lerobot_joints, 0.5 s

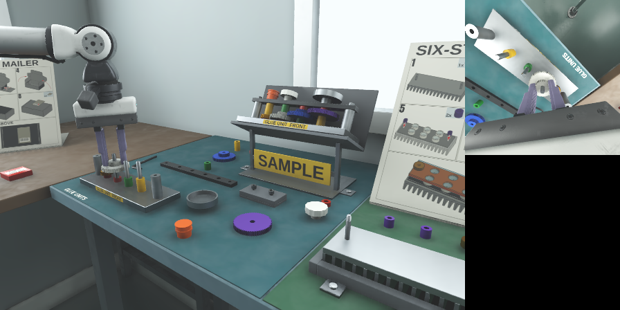R joints -79 94 93 128 89 85 86, 605 101 63, 0 1 -100, -70 71 0, 24. Torso joints 632. Base. Camera 165 -443 269, 82 49 -30, 50 -87 -4
{"j1.pos": -79.2, "j2.pos": 94.2, "j3.pos": 92.6, "j4.pos": 128.2, "j5.pos": 88.6, "j6.pos": 85.5, "j7.pos": 86.4, "grip.pos": 22, "t1.pos": 631.6, "forward.pos": 0.0, "left.pos": 0.0, "turn_left.pos": 0.0}

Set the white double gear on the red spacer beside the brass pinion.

{"j1.pos": -78.9, "j2.pos": 93.0, "j3.pos": 95.6, "j4.pos": 128.3, "j5.pos": 91.6, "j6.pos": 83.9, "j7.pos": 85.8, "grip.pos": 31, "t1.pos": 631.5, "forward.pos": 0.0, "left.pos": -0.1, "turn_left.pos": 0.0}
